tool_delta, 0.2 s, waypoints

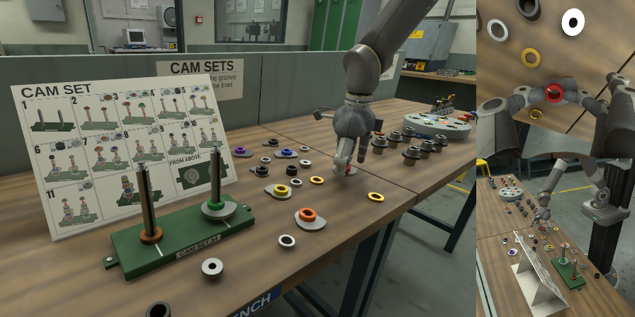R 297 324 642, 1 100 2, 53 -2 85, 28, tips 0 -29 157, 30 101 174, 0 22 159, -30 100 174. Camera 362, 1 43 90, 100 -3 0

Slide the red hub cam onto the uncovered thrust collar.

R525466471500500486485t500513494i500495502m500478488r500500500
